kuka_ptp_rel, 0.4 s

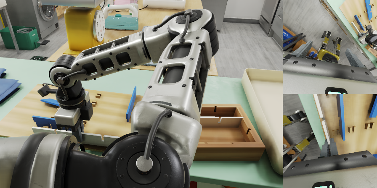R joints 105 30 -114 114 -84 69 6, 374 -88 35, 0 0 -100, 96 -27 0, 5. L joints 137 46 -82 113 -40 112 -84, 260 169 355, 0 0 -100, 29 -96 0, 110. Torso joints 406. Camera -95 -202 505, 81 -10 -58, -12 -99 1

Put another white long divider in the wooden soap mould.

R: PTP_REL {A1 5.69, A2 1.89, A3 3.72, A4 0.67, A5 6.93, A6 4.82, A7 -2.31}
R: GRIP(0.4)
L: PTP_REL {A1 -0.12, A2 0.15, A3 -0.05, A4 0.39, A5 -0.10, A6 -0.25, A7 0.08}
SET_torso({t1 1.9})
